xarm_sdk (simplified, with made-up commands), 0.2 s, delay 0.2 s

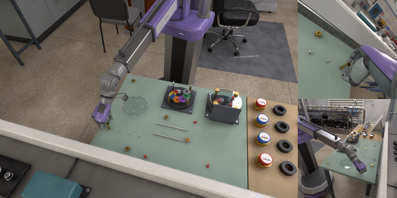R 845 62 30, 0 0 -100, 100 10 0, 0, tips 17 34 103, 19 58 104, 6 36 86, -9 31 78, -18 32 70. Base. Camera 1145 536 852, -52 -37 -77, -54 84 -4
arm.set_servo_cartesian([844.6, 62.4, 30.3, -179.8, 0.1, 95.5])
arm.set_gripper_position(0)
arm.move_thumb(17.5, 33.9, 103.4)
arm.move_index(18.9, 58.5, 103.5)
arm.move_middle(6.2, 35.8, 86.0)
arm.move_ring(-8.9, 31.2, 78.1)
arm.move_little(-18.1, 31.9, 69.5)
base.move(0.0, 0.0, 0.0)

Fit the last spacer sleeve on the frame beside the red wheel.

arm.set_servo_cartesian([844.3, 62.4, 33.0, -179.8, 0.1, 95.5])
arm.move_thumb(18.0, 37.9, 101.6)
arm.move_index(19.8, 53.8, 100.9)
arm.move_middle(6.2, 32.3, 79.1)
arm.move_ring(-8.8, 29.7, 71.6)
arm.move_little(-15.6, 30.7, 62.4)
